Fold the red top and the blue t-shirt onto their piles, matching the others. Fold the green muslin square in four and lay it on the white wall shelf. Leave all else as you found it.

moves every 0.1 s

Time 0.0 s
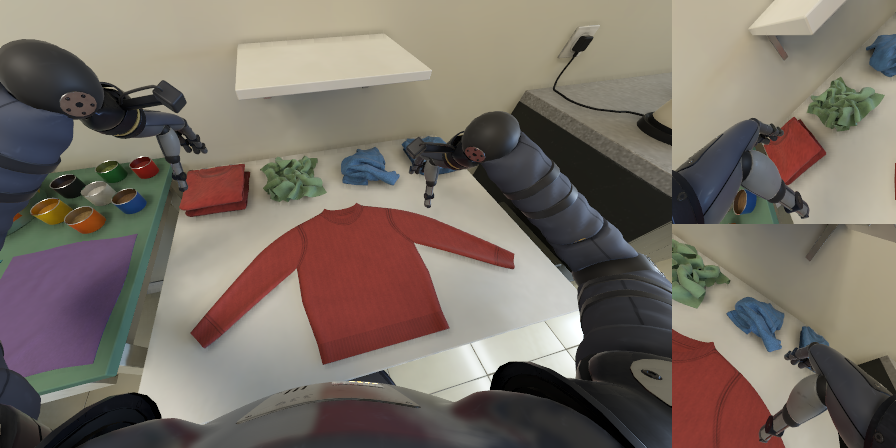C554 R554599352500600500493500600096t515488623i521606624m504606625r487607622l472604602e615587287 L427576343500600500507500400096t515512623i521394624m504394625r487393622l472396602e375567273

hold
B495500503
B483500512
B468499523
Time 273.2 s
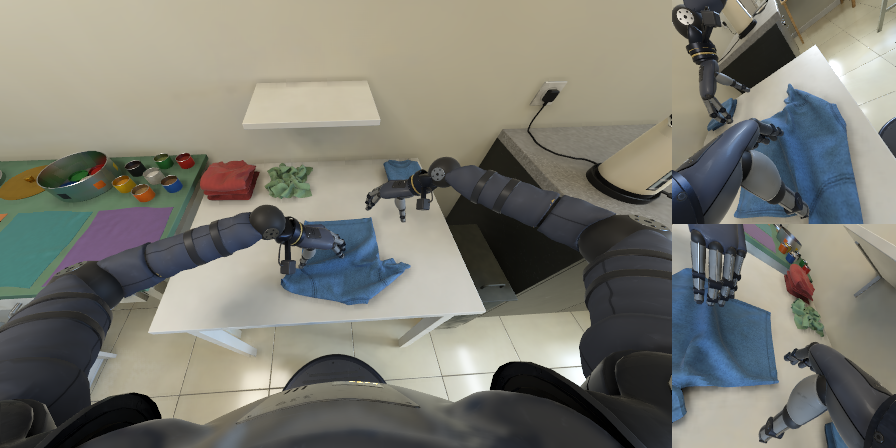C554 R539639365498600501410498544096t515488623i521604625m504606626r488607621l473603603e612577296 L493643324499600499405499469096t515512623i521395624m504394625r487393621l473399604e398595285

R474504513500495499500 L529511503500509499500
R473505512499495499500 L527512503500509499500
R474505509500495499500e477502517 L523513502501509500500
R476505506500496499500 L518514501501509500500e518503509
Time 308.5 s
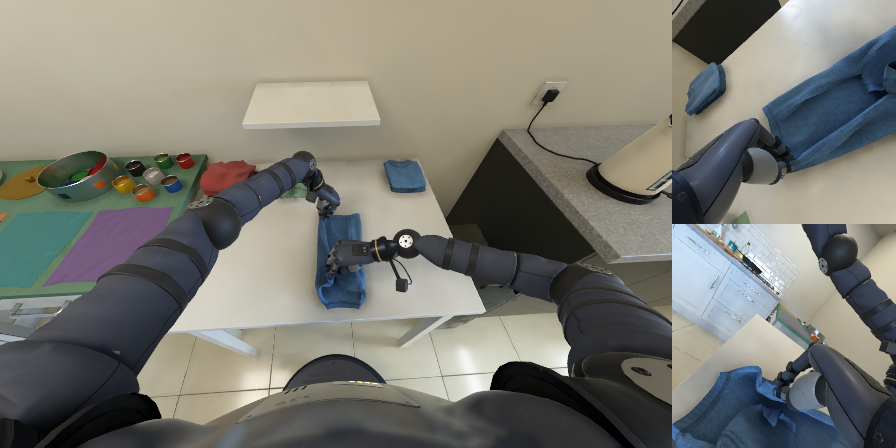C554 R500651318453588500412453500000t516540625i522551626m508550626r487547622l473549610e610597285 L490656375471596495406471484000t515460625i521446627m502450624r488453622l472451609e446581309

R509516500500500506500 L506504500500499502500
R506513499500500505500e499512488 L504504500500499502500
R503509499 L502503500500499502500
R501505500500500501500 L501501500
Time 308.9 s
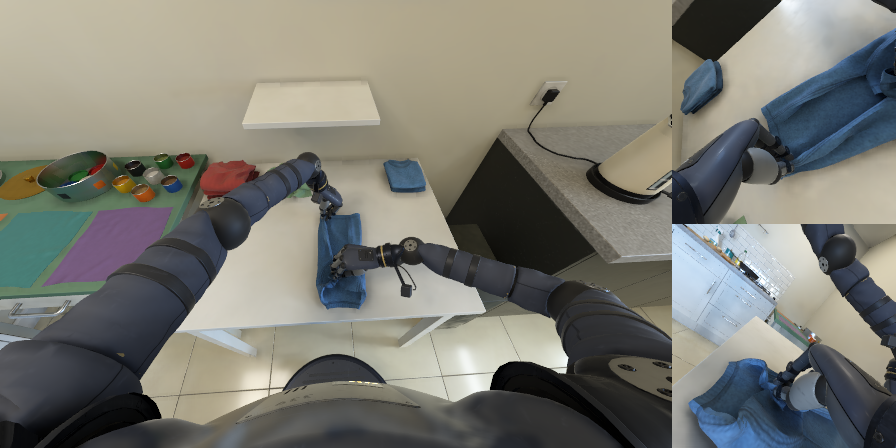C554 R502655318448585500415448500000t516540625i522551626m508550626r487547622l473549610e609602279 L492657375469595494407469483000t515460625i521446627m502450624r488453622l472451609e450581309

hold
hold
hold
R501500500 L501501500
R502500500 L502501500
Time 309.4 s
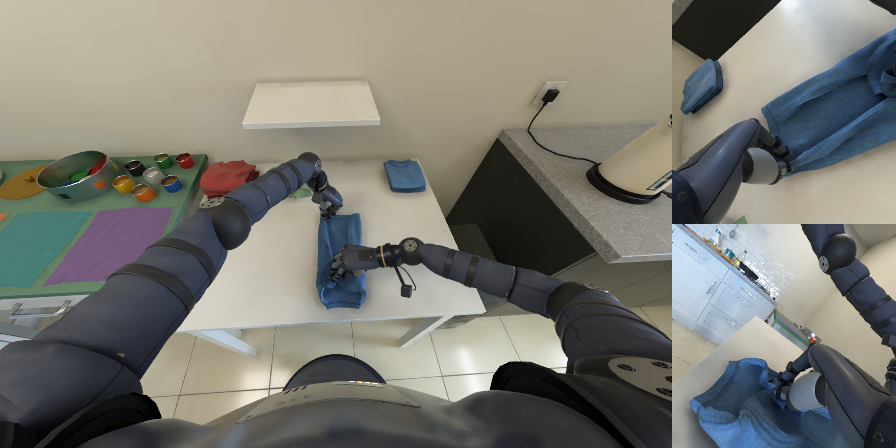C554 R502656318447585500415447500000t516540625i522551626m508550626r487547622l473549610e609603279 L492657375469595494407469483000t515460625i521446627m502450624r488453622l472451609e451581309

R503500500 L503501500
R503500500 L502501500
L502501499
hold
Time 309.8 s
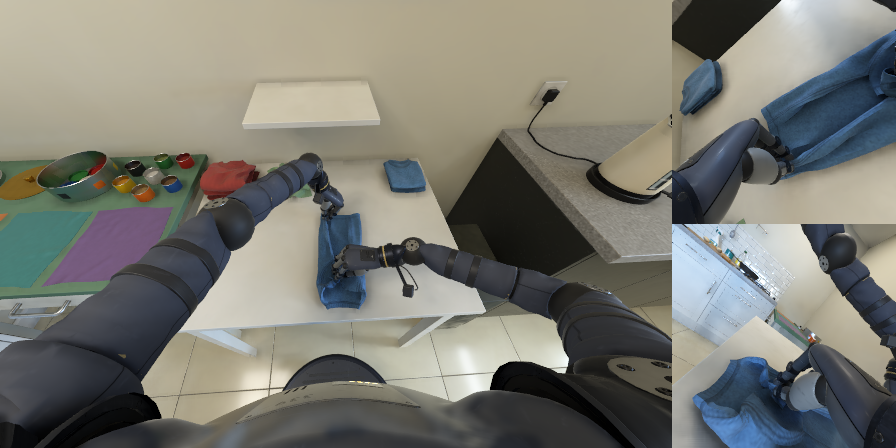C554 R503656318447585500415447500000t516540625i522551626m508550626r487547622l473549610e610603278 L493658375469595494407469483000t515460625i521446627m502450624r488453622l472451609e452581309

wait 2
Lm502509496
Rt503533484i497482492m497491495r500502500l499503500 Lt504466483i498520491m502505497r500498500l499498501
Rt501513494i499499499m497502498r499511501l499507500 Lt502487494i500505497m502495500r500492500l499491501
Rt499493499i499511500m497513500r500515501l499517500 Lt500507499i500490500m502487501r499483500l499484501
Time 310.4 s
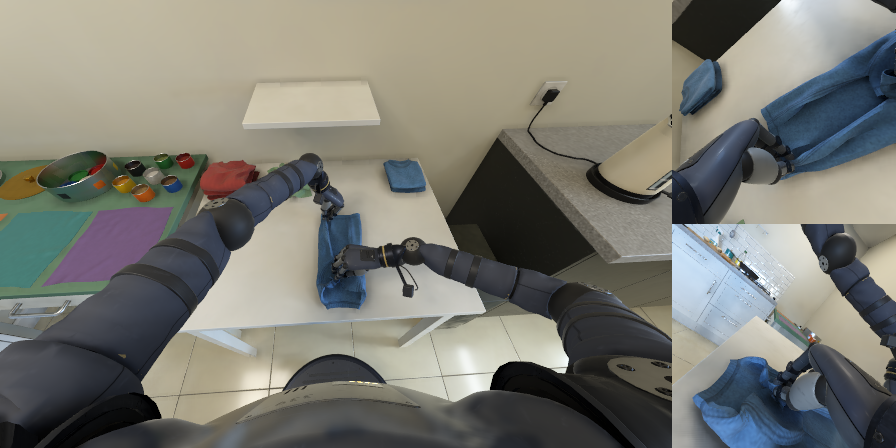C554 R503656318447585500415447500000t516540625i522552626m505551626r487550622l472551609e610603278 L493658375469595494407469483000t516459625i523446627m503449624r488450621l472448610e452581309

Rt499488499i499514499m498515500r500515500l500514500 Lt499513499i499490499m501485501r500486501l500482500
Rt500484501i499515499m499514500r501510499l500509500 Lt499516500i498488499m501486501r500491500l501489499
Rt500490501i500508499m499506500l501506500 Lt499511500i499493499m500493500r501495500l501495499
Rt500497501i500502500m500501500 Lt500503500i499497500m500499500
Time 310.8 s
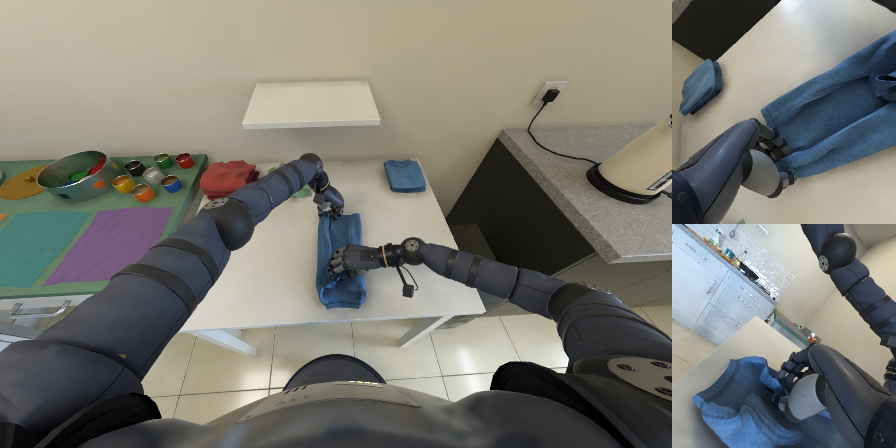C554 R503656318447585500415447500023t515528624i521566625m504566625r488565622l472565610e610603278 L493658375469595494407469483022t515471624i521435625m504434625r487437622l472432610e452581309

Rr500501500
Rt500501500 Li500501500r500499500
Ri500499500
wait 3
R500497500t500497500i500503500m500503500r500503500l500503500 L500497500500500499500t500503500i500497500m500497500r500497500l500497500
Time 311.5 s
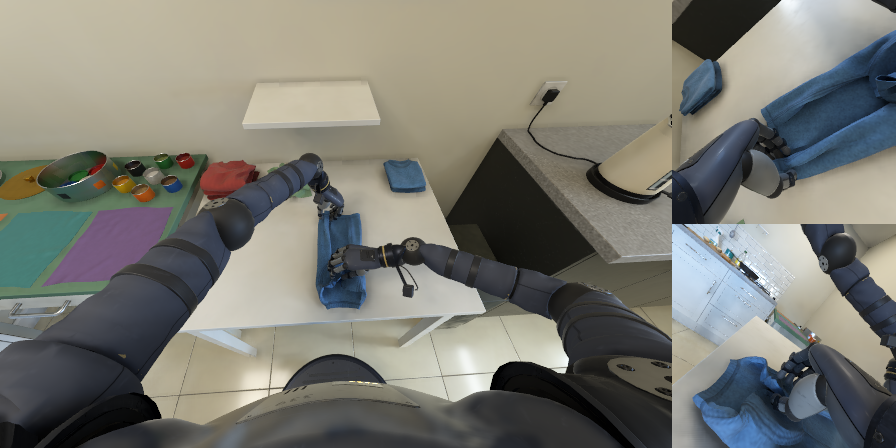C554 R503655318447585500415447500023t515528625i521566625m504566625r488566622l473568610e610603278 L493658375469595494407469483024t515472624i521434625m504434625r488434622l472432609e452581309

R501493499 L499493500
R501488499500500498500 L499489500500500499500
R501484500 L499486499500499499500
R502482500500500498500 L499484499500499498500
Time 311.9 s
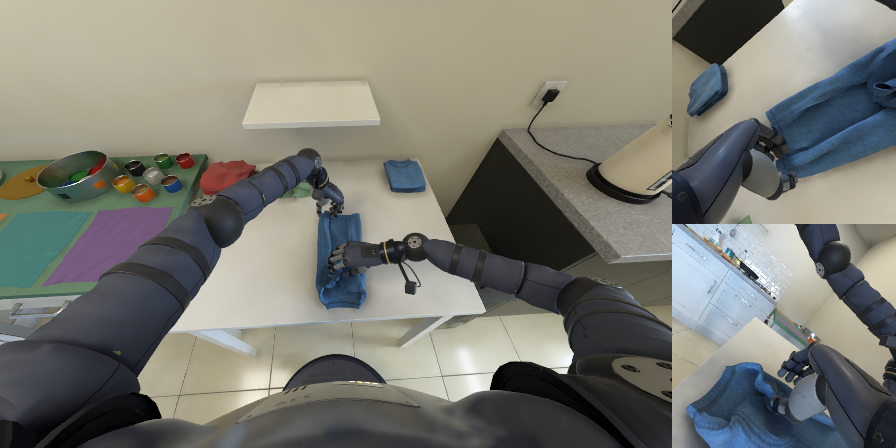C554 R504650318449586500414449500029t515525625i521569625m504569625r488569622l473571610e612599279 L493653374471595494406470482029t515475624i521431625m504431625r488431622l472429609e448580309

R503483499500500497500 L498483499501499498500
R504485499500500497500 L498485498501500498500
R505487498500500497500 L498487498500499497500
R507490498500503496500 L497489496500497496500e479496499
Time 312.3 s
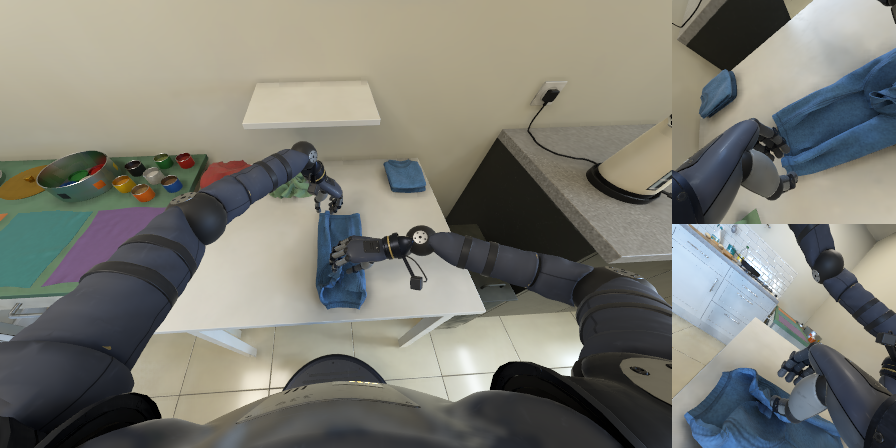C554 R506644318453588500412453500029t515525625i521569625m504569625r488569622l473571610e615594281 L492647374475597495405474481029t515475624i521431625m504431625r488431622l472429609e440579310

R508492497499505495500 L495490492501496496500
R511493496499507495500e513478501 L493491486502495495500
R514493494499508495500 L491491479502494494500
R517493492499509495500 L489491473502494493500
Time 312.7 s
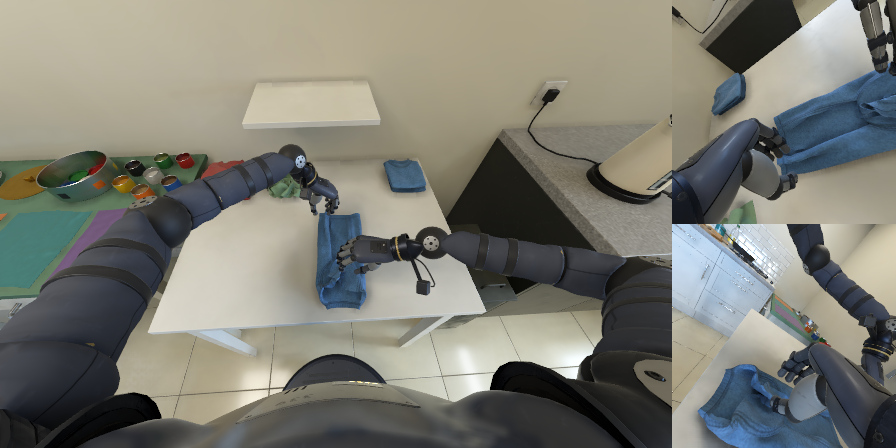C554 R512641316460592504409460511029t515525625i521569625m504569625r488569622l473571610e620585281 L489642367483598496405482473029t515475624i521431625m504431625r488431622l472429609e425579307

R519494491499508495500 L488492469502494493500
R519495491499508495500 L489493466501494494500
R518496491499508494500 L490494464501494494500e460499480
R515496491499508494500 L491495463501494494500
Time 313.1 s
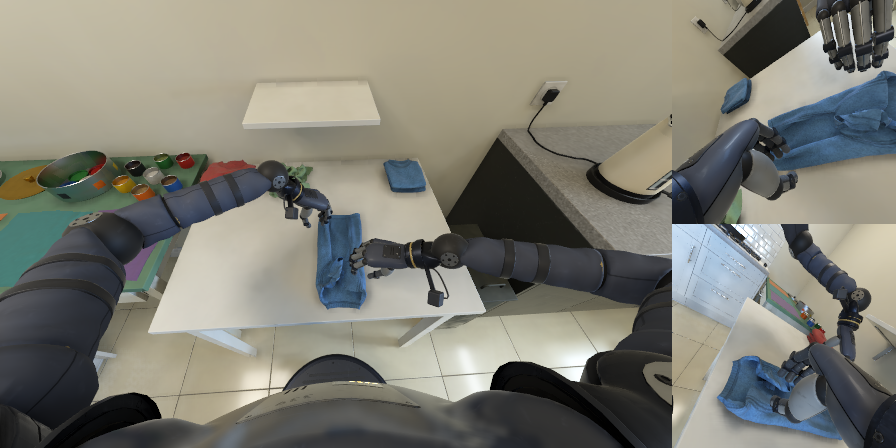C554 R520639312469595507408468523029t515525625i521569625m504569625r488569622l473571610e626577277 L485640352492600498407492464029t515475624i521431625m504431625r488431622l472429609e406580299

R512497492499508495500 L493496463501494494500
R508498493499509495500 L496497466501494494500
R505499494499509495500 L498499468502494495500
R502501494498508496500 L500501470502494496500
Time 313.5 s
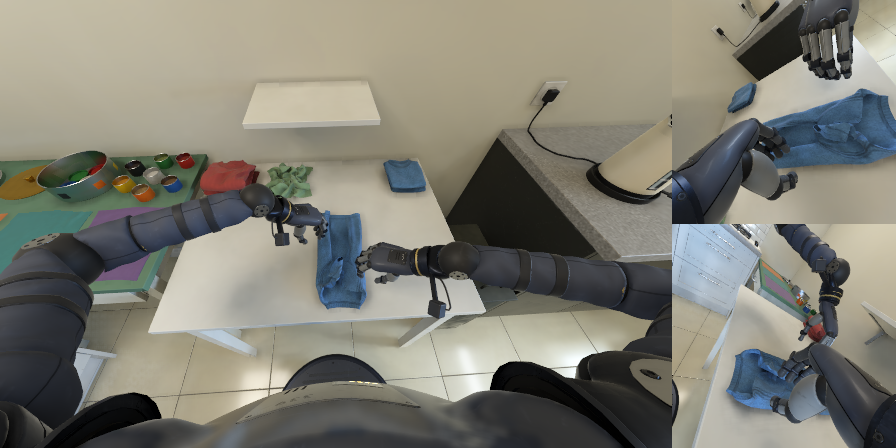C554 R524638309476597509410475535029t515525625i521569625m504569625r488569622l473571610e629577271 L484639338500600501411500455029t515475624i521431625m504431625r488431622l472429609e394581290

R500503495498507497500 L502503471501495496500
R499504495499507497500 L503504472501495497500
R499505495499508497500 L503505472501495497500
R498507495498508498500 L504507471501495497500
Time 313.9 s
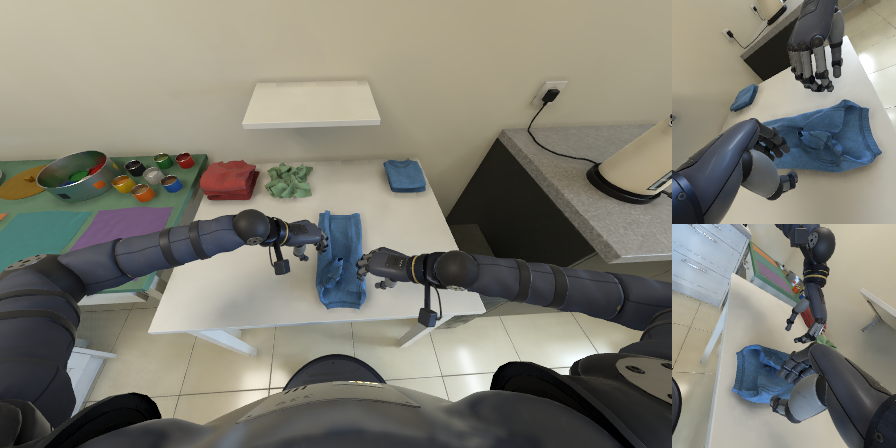C554 R524641307481598509413479545029t515525625i521569625m504569625r488569622l473571610e629581269 L485641326505600503415506448029t515475624i521431625m504431625r488431622l472429609e388585282

R497508496499507498500 L505509470502495497500
R496510496499507497500 L506510470502495497500
R494511496499507497500 L506511471502495498500
R493511497499507497500 L507512473501495498500
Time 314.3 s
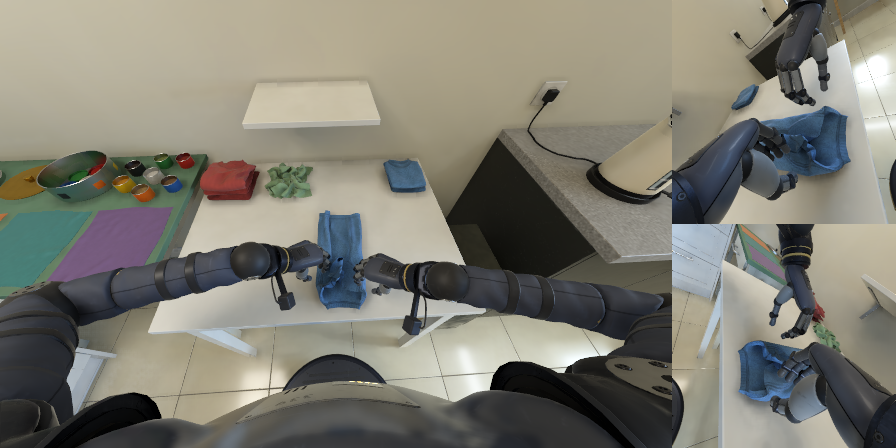C554 R522645305486599509418484555029t515525625i521569625m504569625r488569622l473571610e626588268 L488645313508599506419511442029t515475624i521431625m504431625r488431622l472429609e387593274

R493511498499507498500 L508512475501496498500
R494509498499505498500 L507509480501497498500
R496506498499503499500 L505507486501498498500e502508492
R498503499 L503504494
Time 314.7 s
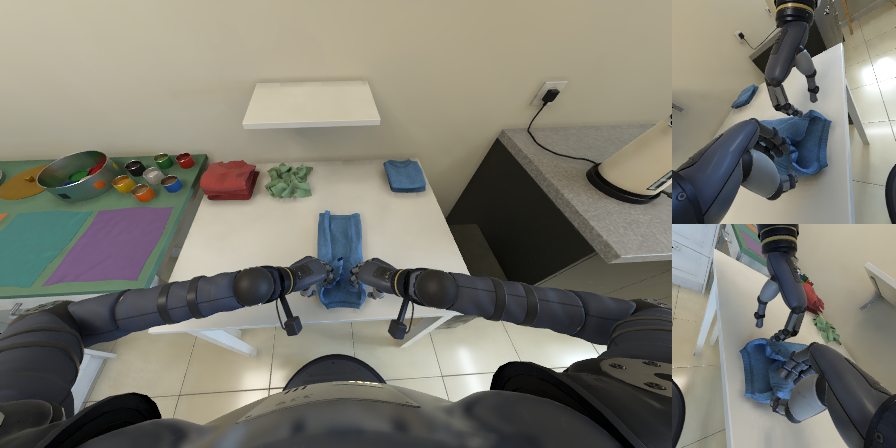C554 R520648305489599508421486560029t515525625i521569625m504569625r488569622l473571610e622594268 L490649306511599508422514439029t515475624i521431625m504431625r488431622l472429609e388599268

hold
L500500500
hold
R500501500 L500501500
R500508500e499501501 L500508500
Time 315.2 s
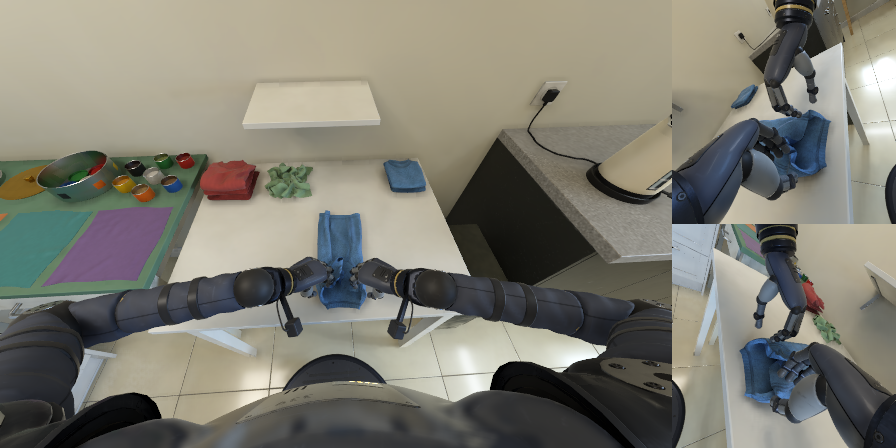C554 R520649305489599508421486560029t515525625i521569625m504569625r488569622l473571610e622594268 L491649306511599508422514439029t515475624i521431625m504431625r488431622l472429609e388599268

R500515500e497504500 L501515501
R499518501e496506498 L501518501
R500519501e496507497 L501518502
R500519501e496507497 L501519501
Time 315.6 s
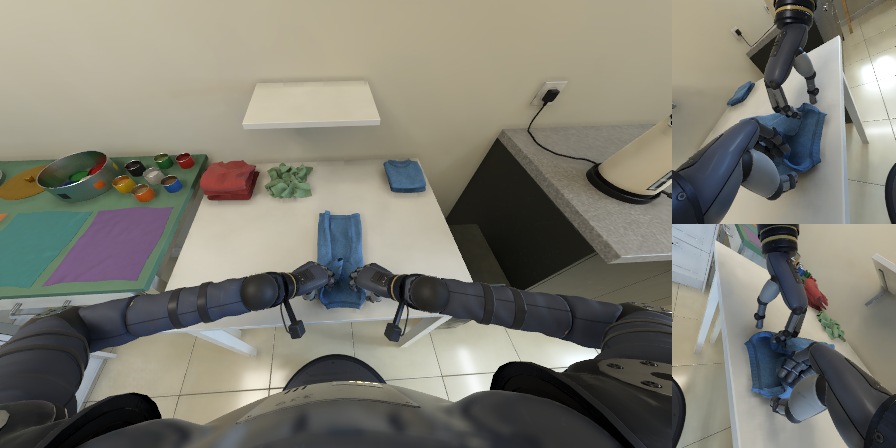C554 R519656305489599508421486560029t515525625i521569625m504569625r488569622l473571610e621597267 L491656306511599508422514439029t515475624i521431625m504431625r488431622l472429609e389602267

R500517501e496507498 L501518501
R500510501 L501511501
R500504500
hold
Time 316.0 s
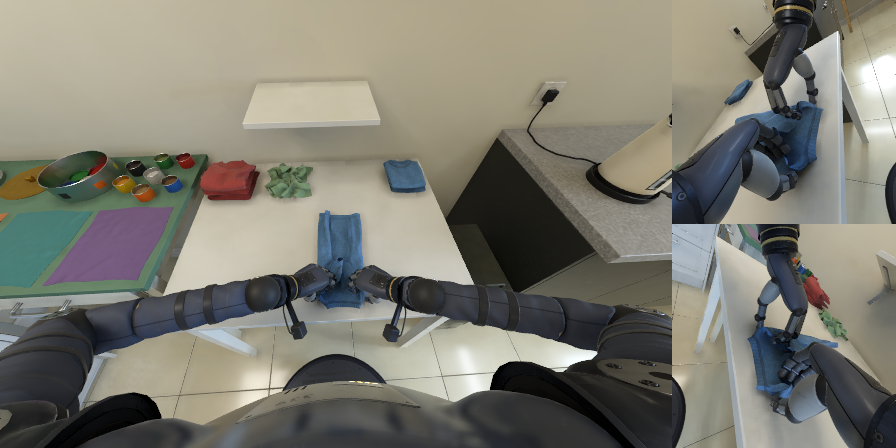C553 R519660306489599508421486560028t514525624i521569625m504569625r488569622l473571610e620598267 L491660307511599508422514439029t515475624i521431625m504431625r488431622l472429609e390603267

hold
Lt500501501
R500503501t501505500i500496500m500495500r500495500l500495500 L500503501500499500500t500497501i500505500m500505500r500505500l500505500
hold
Ri500495500m500495500r500495500l500495500 Lt500495500m500505500r500505500l500505500
Rt500505500i500495500m500495500r500495500l500494500 Lt501494500i500505500m500505500r500505500l500505500
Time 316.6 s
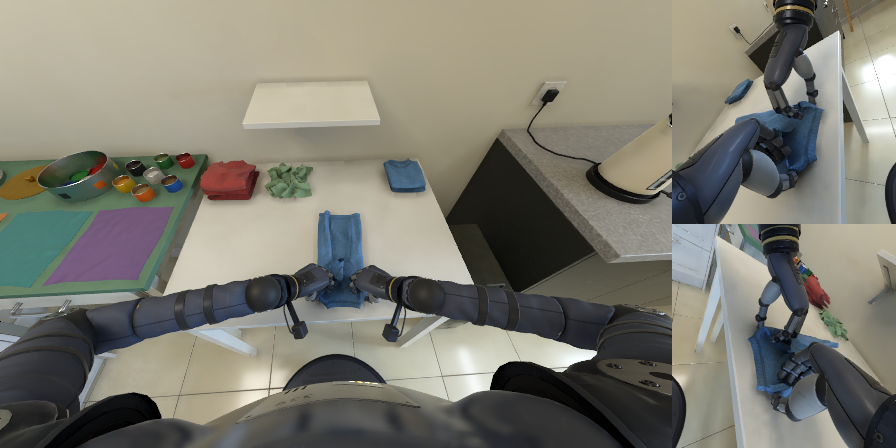C553 R519660306489599508421486560022t515528624i521565625m504565625r488565622l472566610e620598268 L491660307511599508422514439024t514475625i521436625m504436625r488435622l472434609e390604267

Rt500504500i500495500m500495500r500495500l500494500 Lt501493500i500505500m500505500r500505500l500505500
Rt500505500i500495500m500495500r500495500l500494500 Li500505500m500505500r500505500l500506500
Rt500505500i500495500m500494500r500495500l500494499 Lt500493500i500505500m500505500r500505500l501506500
Rt500506500i500495500m500494500r500495500l500494500 Lt500492499i500505500m500505500r500505500l501506500
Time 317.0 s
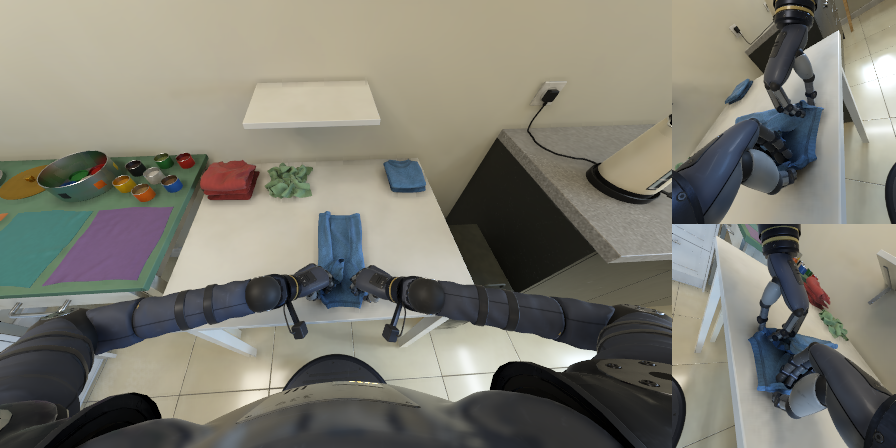C553 R519660306489599508421486560013t515532625i521559625m504560626r488559622l472559610e620598267 L491660307511599508422514439014t515470625i521441625m504441626r488441622l472440609e390604267

Rt500506500i500495500m500494500r500495500l500494500 Lt500492499i500505500m500506500r500505500l500506500
Rt500506500i500494500m500493499r500494500l500495500 Lt500492499i500506500m500506500r500506500l500505500
Rt500506500i500494500m500498499r500494500l500494500 Li500506500m500506500r500506500l500505500
Rt500507499i500493499r500494500 Lt500494500i500507499m500501499r500506500l500505500
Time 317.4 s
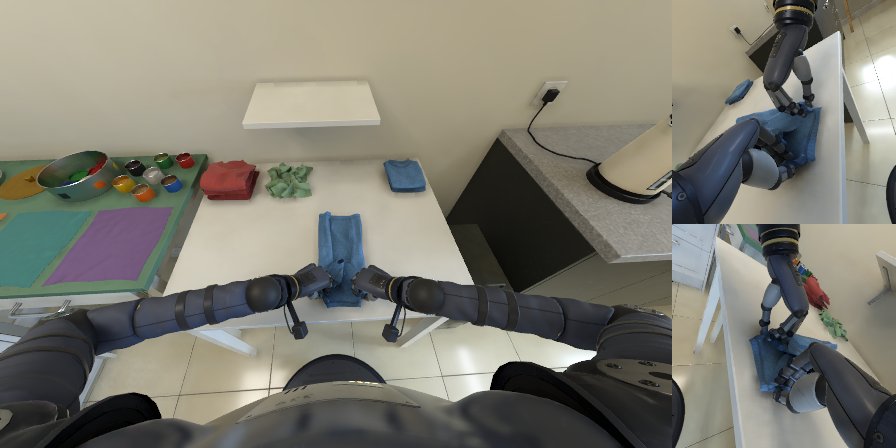C554 R519660306488599508421485560004t515536625i521554626m504555626r488552622l472552609e620598267 L492660307511599509422514439003t515464625i521446626m504446626r488448622l472447609e390604267

Rt500509499i500492498r500495500 Lt500493499i500507498r500505499
Ri500494498 Lt501490497i500507498m500505498
R501503501t502517494i498490496m501495498 Lt503476490i499514494m500510496
Rt504531486i497483493m501490496 Lt505464482i497521490m501514494r500501500
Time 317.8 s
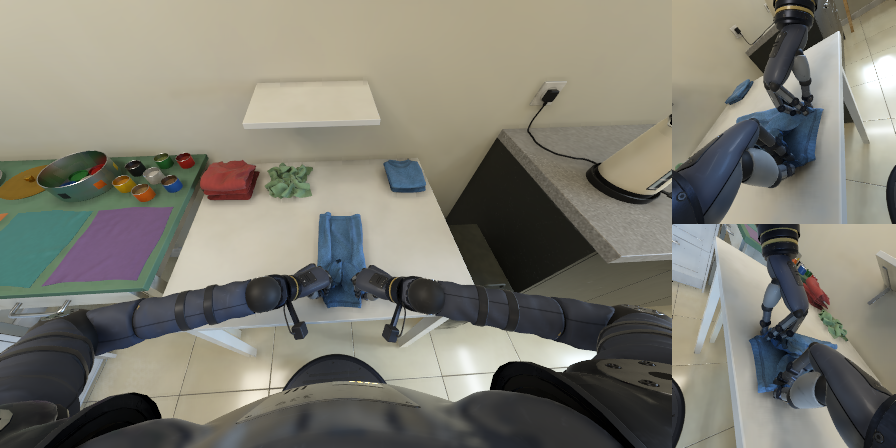C554 R519660306488599508421486560001t515537626i522551626m504557626r487548622l472550610e620598267 L492660307511599509422514439001t515463625i522448626m503447626r488452621l472451609e390604267

R501503501t506542477i497477489m501486494r500499499 Lt505460479i497523489m501514494
hold
Ri494480490
Ri496478489 L499503501t505460478i497525488
R500502501 Lm504512494
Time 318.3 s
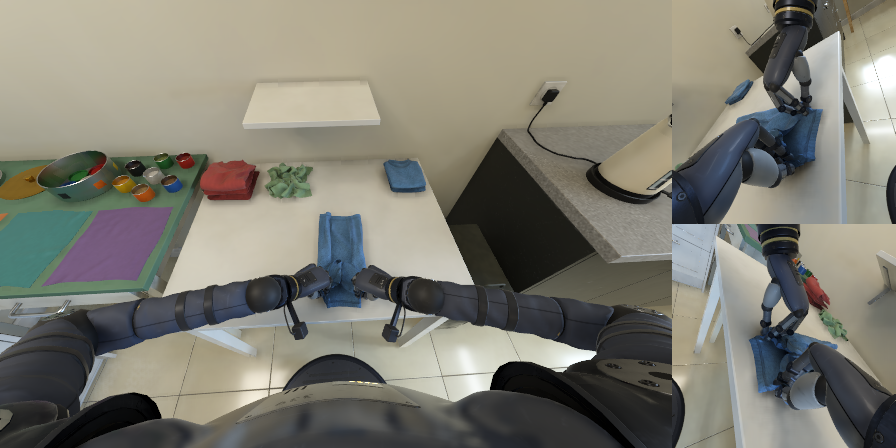C554 R519660306488599508421486560000t513540625i522551626m503554625r487547621l472549610e620598267 L492660307511599509422514439000t515462625i521447626m501449625r488453622l472451609e390604267

L499503501
R500502501 L500503501
R500502501 L501503501
R499502502
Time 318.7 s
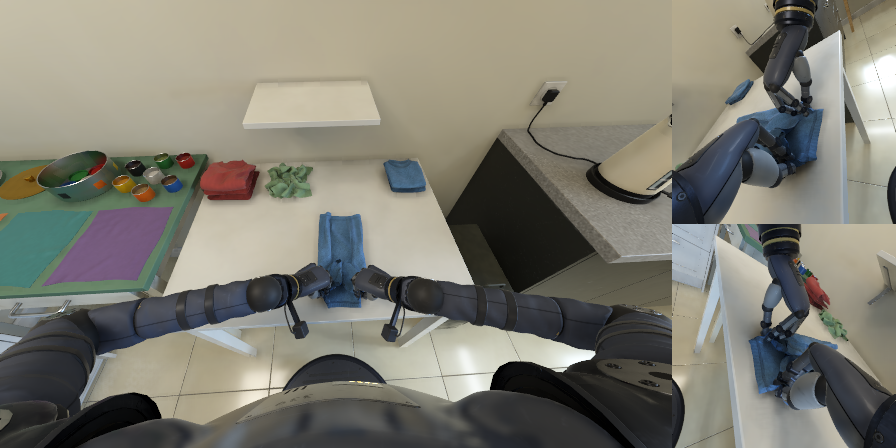C554 R519660306488599508421486560000t513540625i522551626m503554625r488547621l472549610e620599267 L492660307511599509422514439000t517462625i522448626m508449626r488453622l472451609e391604267

Lt504459478
L500503501
hold
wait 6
R500501501 L500502501
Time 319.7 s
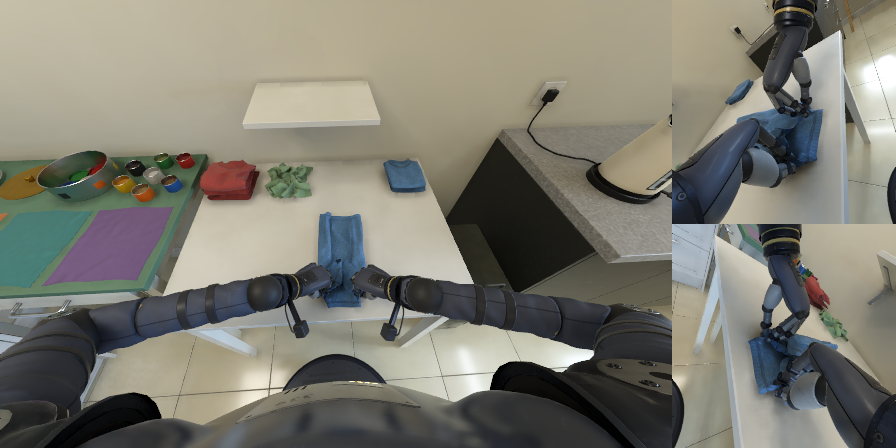C554 R518660306488599508421486560000t513540625i522551626m503554625r488547621l472549610e619599268 L492660308511599509422514439000t517462625i522448626m508448626r488453622l472451609e391604267

R500497502 L500499501
R500492503499500499500 L500494502498500500500
R501485505498500499500 L499486505
R501480507497500500500 L499479507498500500500
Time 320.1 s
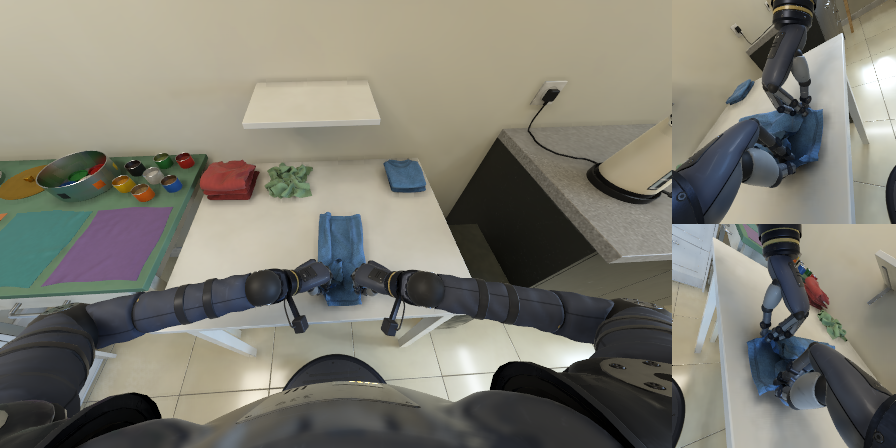C554 R519655307489599506421488560000t513540625i522551626m503554625r488547621l472549610e620597269 L492656309511599507422513438000t517462625i522448626m508448626r488453622l472451609e390603268

R501478509497500500500 L499477508497500500500
R501479510497500500500 L499479510497500500500
R501481512496500500500 L499481512496500500500
R500483513496500500500 L499483514495500500500
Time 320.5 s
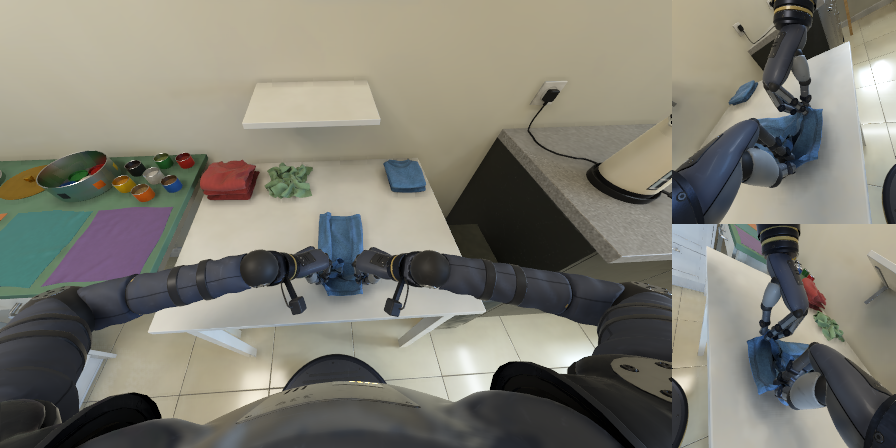C554 R519647312489599501421491561000t513540625i522551626m503554625r488547621l472549610e620592274 L491647313511599501423510438000t517462625i522448626m508448626r488453622l472451609e390597274

R500484516495500499500 L500484516495500500500
R501485518495500499500 L500485518495500500500
R501486520495500500500 L499486520495500499500
R500488520495501500500 L499487521496500499500
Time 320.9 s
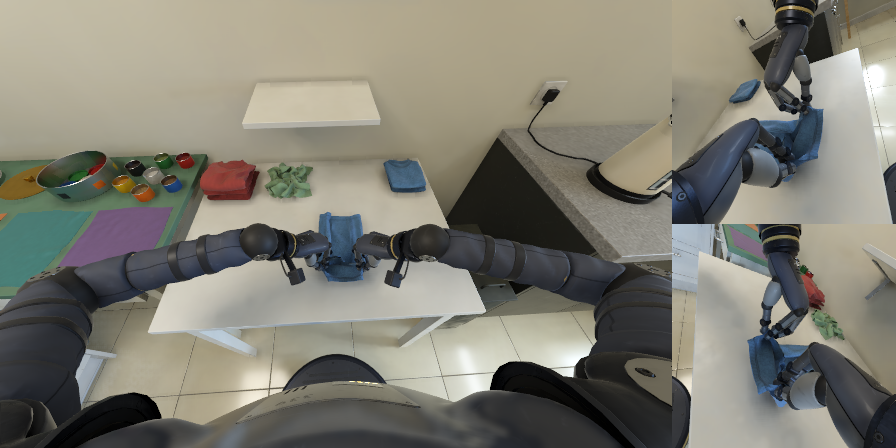C554 R519641320490599494421496562000t513540625i522551626m503554625r488547621l472549610e619588280 L491641321512599494423506437000t517462625i522448626m508448626r488453622l472451609e391592280

R500490517496501500500 L499490517497500500500e503487513
R500493512498500500500 L499494512497500500500
R500497506 L500497506
hold
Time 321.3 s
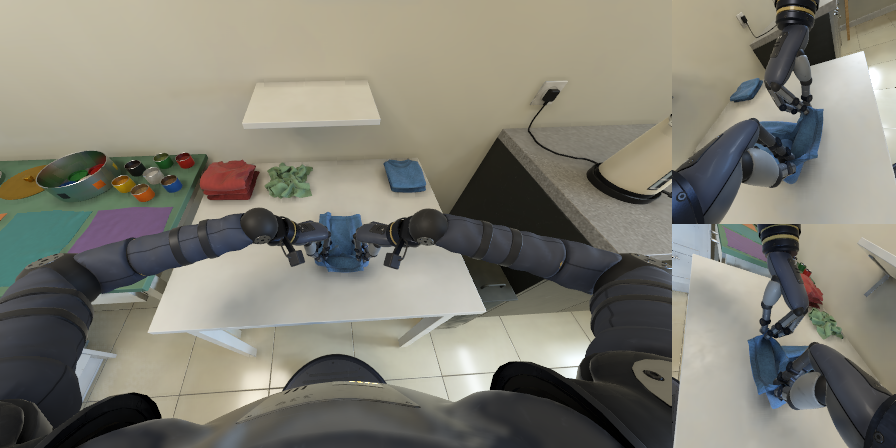C554 R519638324490599491421498562000t513540625i522551626m503554625r488547621l472549610e618586284 L491638325512599491423504437000t517462625i522448626m508448626r488453622l472451609e392588284

hold
hold
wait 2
R500501500
hold
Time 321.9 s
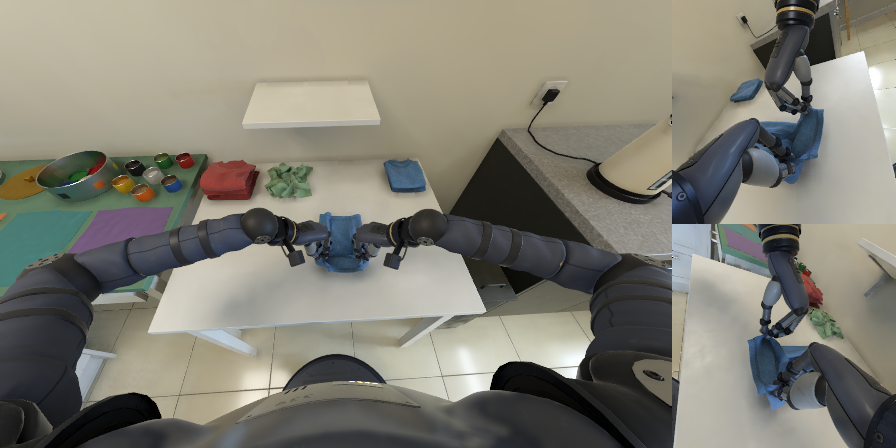C554 R519638324490599491422497562000t513540625i522551626m503554625r488547621l472549610e618586284 L491638325512599491423504437000t517462625i522448626m508448626r488453622l472451609e392588284

hold
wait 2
R500499500
Re501500503 Le499504501
Re501504504 L500499500e499507502
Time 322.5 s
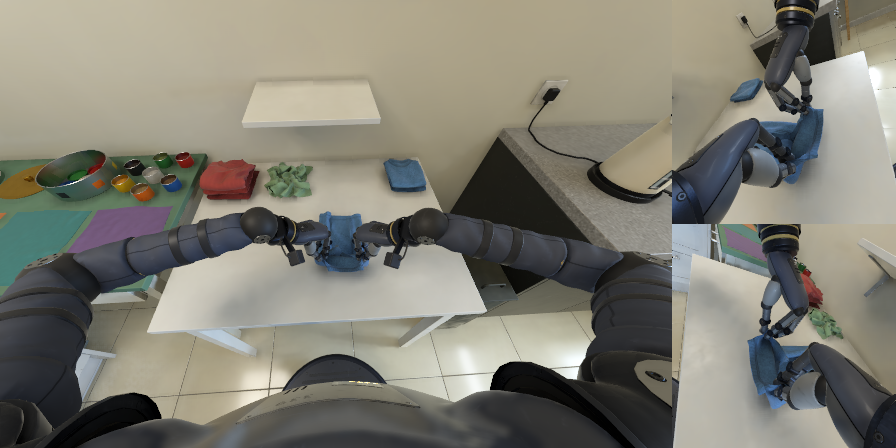C554 R519637324490599491422497562000t513540625i522551626m503554625r488547621l472549610e618585284 L491637325512599491423504437000t517462625i522448626m508448626r488453622l472451609e392587284

Re501508503 Le498508503
Re501509503 Le498508503
Re501511503 Le498510504
R500499499499500500500e501512504 Le498511504
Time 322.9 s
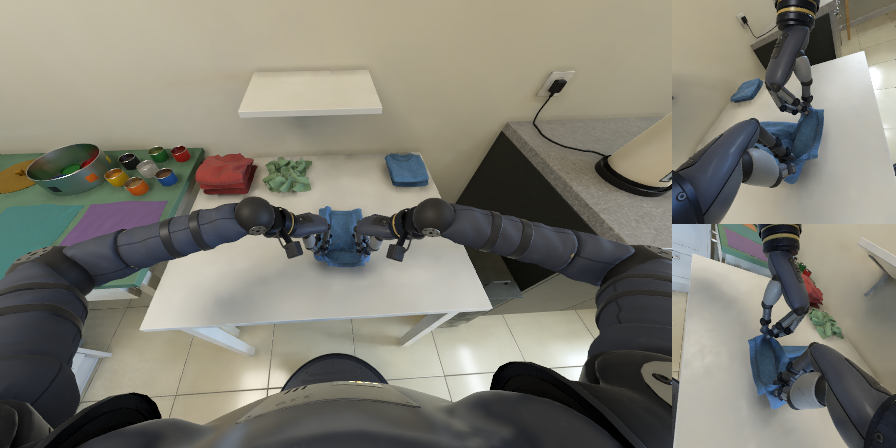C554 R519629324490599491422497562000t513540625i522551626m503554625r488547621l472549610e619581285 L491629325512599491423504437000t517462625i522448626m508448626r488453622l472451609e391583286

Re501512504 Le499511504
Re501512504 Le499511504
Re501513504 Le499511504
Re500512504 Le499510504
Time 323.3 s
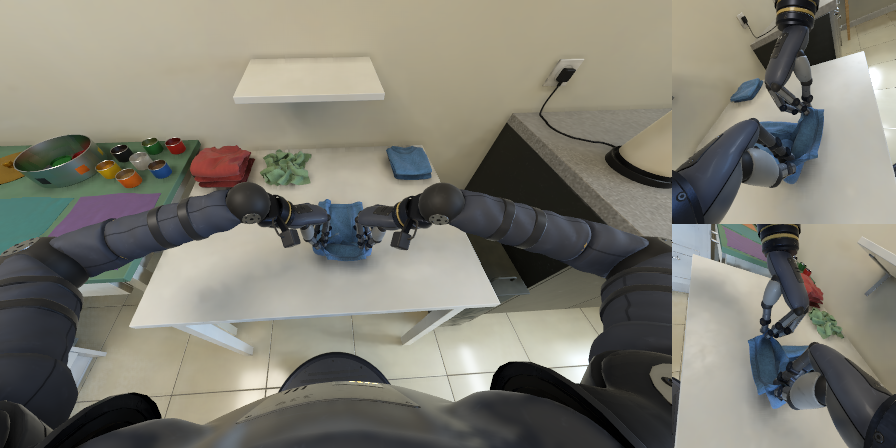C554 R519620324490599491422498562000t513540625i522551626m503554625r488547621l472549610e619578287 L491620325512599491423504437000t517462625i522448626m508448626r488453622l472451609e391579287

R500500500e500511503 L500500500e500509504
Re500509503 Le500508503
Re500507503 L500501500e500507502
Le500505502
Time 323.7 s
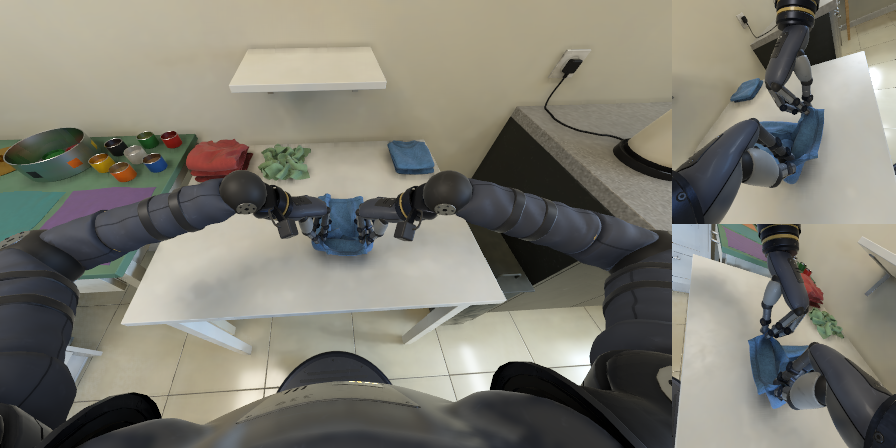C554 R519614324490599491422498562000t513540625i522551626m503554625r488547621l472549610e619576288 L491615325512599491423504437000t517462625i522448626m508448626r488453622l472451609e390577289

R500501500
R500501500
hold
hold
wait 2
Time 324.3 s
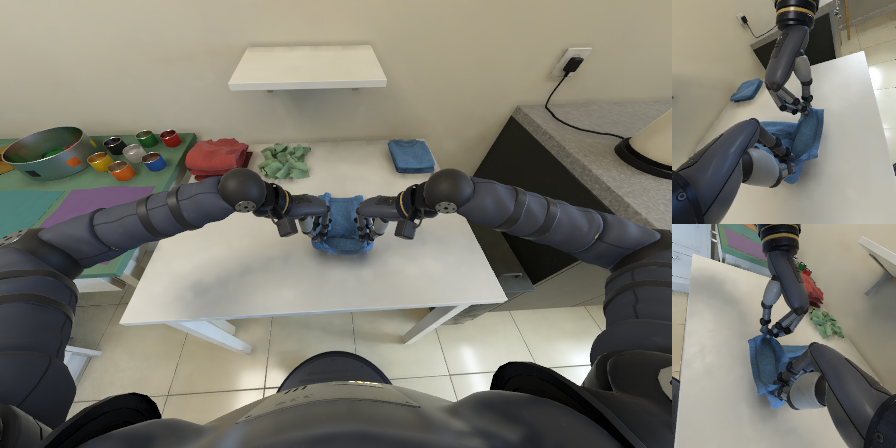C554 R519614324490599491422498562000t513540625i522551626m503554625r488547621l472549610e619576288 L491614325512599491423504437000t517463625i522448626m508448626r488453622l472451609e390577289

R500498504499500500500 L500498504499500500500
R500495509497500499500 L500495509497500500500
R500492516495500499500 L500492516494500500500
R500491521492500499500 L500491521492500500500
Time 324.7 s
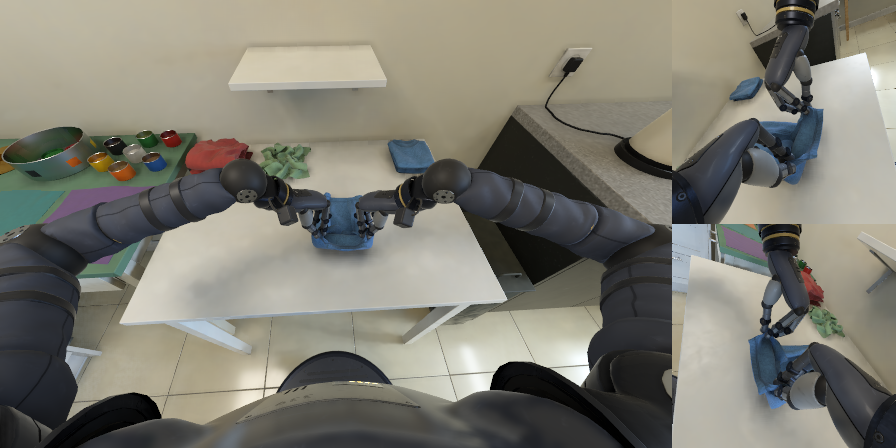C554 R519612326491599488421500562000t513540625i522551626m503554625r488547621l472549610e617575291 L491613328512598488423502437000t517463625i522448626m508448626r488453622l472451609e392576291

R500492525491500500500 L500492524491500499500
R500494527491500500500 L499494525491500499500
R500496527491500499500 L499496526491500499500
R499498526491500499500 L500499526491500499500
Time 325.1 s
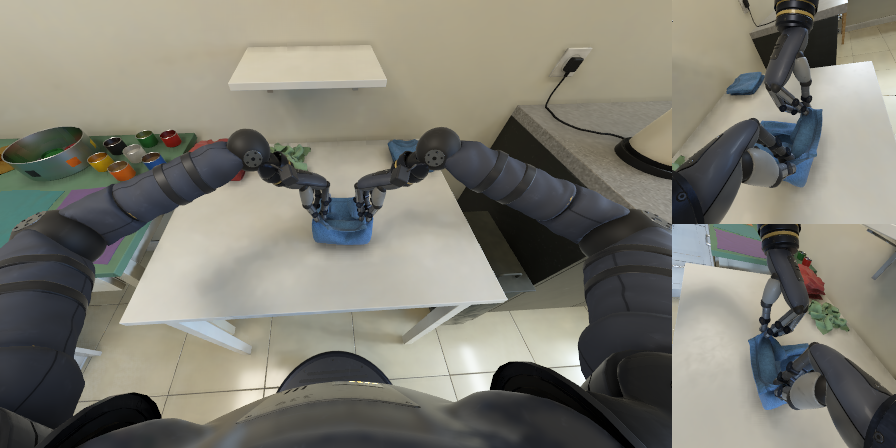C554 R519609338491596473421510561000t513540625i522551626m503554625r488547621l472549610e611574298 L491609339513595473423493437000t517463625i522448626m508448626r488453622l472451609e398574296

R499502526492500499500 L500503526491500500500
R500505527492500499500 L500505527492500500500
R500508527492500499500 L500508527492500499500
R500510527492501500500 L500510527492500499500
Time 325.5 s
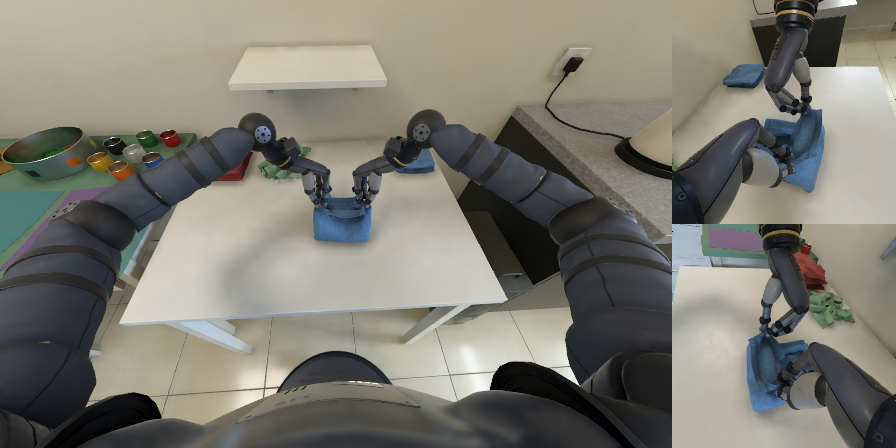C554 R519611349493592461421519559000t513540625i522551626m503554625r488547621l472549610e603575304 L491611350514591460422486439000t517463625i522448626m508448626r488453622l472451609e406574302

R500511526492501500500 L500511525492500500500
R500512525492500499500 L500511524492500500500
R500513522493500499500 L500513522493500500500
R499515521494500499500 L499515521494500500500
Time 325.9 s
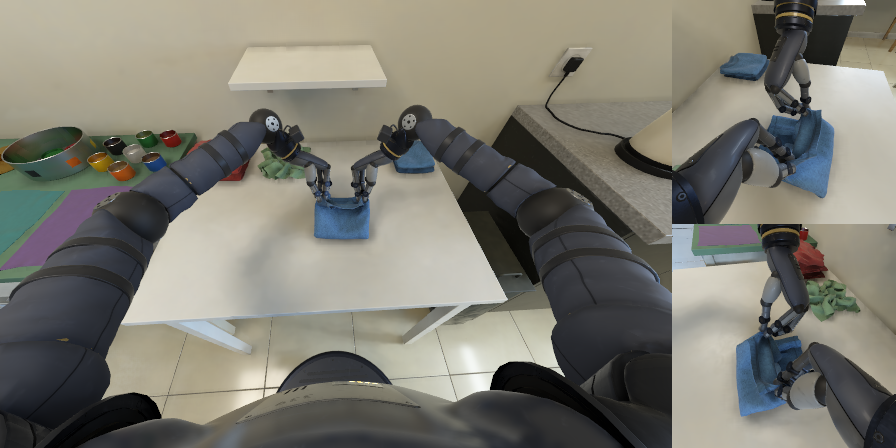C554 R519616359493586450422526557000t513540625i522551626m503554625r488547621l472549610e592576310 L491616360515585450422479441000t517463625i522448626m508448626r488453622l472451609e418575307

R500516521494500499500 L500517520495500500500
R500518520494500500500 L500518519495500500500
R500519517495500500500 L500519517495499500500
R500519515496500499500 L500518515495499500500
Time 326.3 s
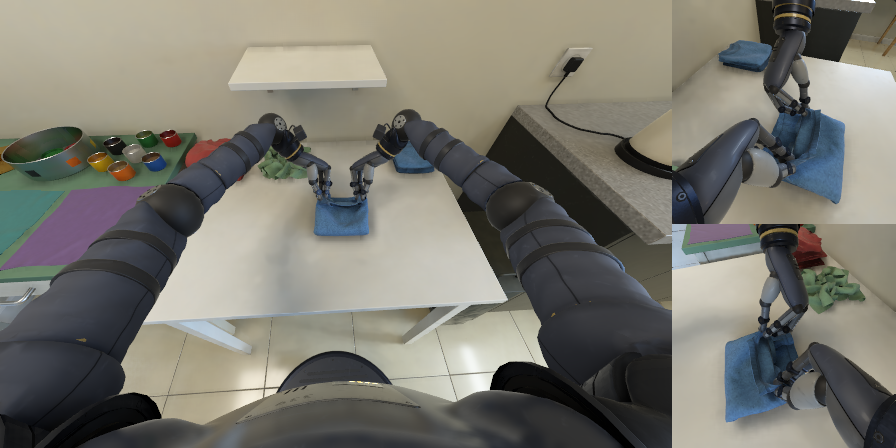C554 R519623367493581442422532554000t513540625i522551626m503554625r488547621l472549610e580577315 L491623368515580442422474443000t517463625i522448626m508448626r488453622l472451609e433575310

R500515511496500499500 L500514512496500500500
R500510507 L500509507
R500505504499500500500 L499505502
R500502501
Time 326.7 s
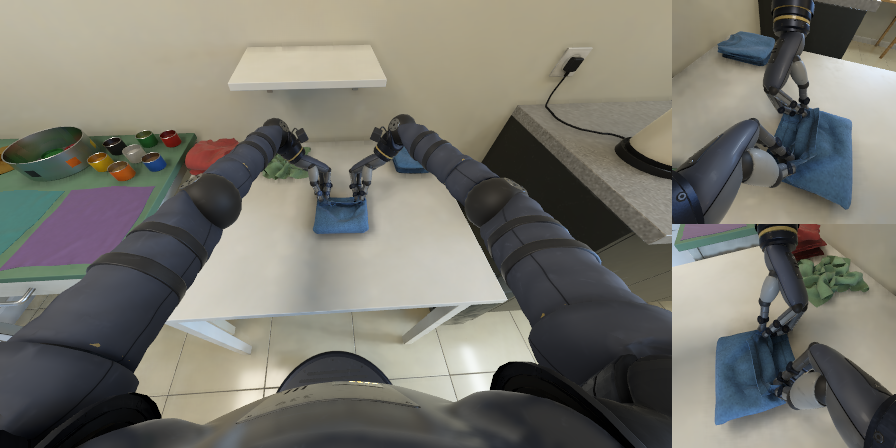C554 R519628371493579438422534552000t513540625i522551626m503554625r488547621l472549610e572577317 L491628371516578439422472444000t517463625i522448626m508448626r488453622l472451609e449571312

hold
hold
hold
L501500500499500500500
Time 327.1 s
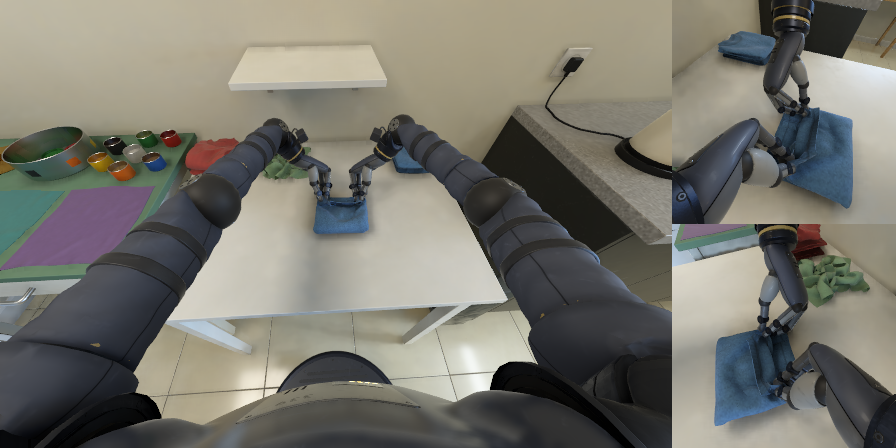C554 R519628371493579439422534552000t513540625i522551626m503554625r488547621l472549610e572577317 L491628371515578440422472444000t517463625i522448626m508448626r488453622l472451609e449571312

hold
hold
Rt506534482i497482491m501492495r500502501l500502500 L499500500t503464482i497520490m496510494r500498500l500498500
Rt504515493i499498498m501501498r500508501l499507501 Lt500483492i498505497m496499497r499490501l499493500e495502499
